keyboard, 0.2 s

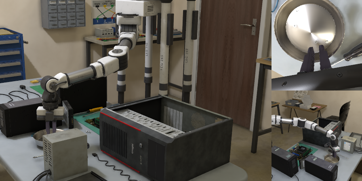R -355 674 1610, -1 100 -4, 100 2 7, 13. Base. Camera 731, 0 28 96, 100 -1 0

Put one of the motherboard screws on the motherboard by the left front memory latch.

> f10
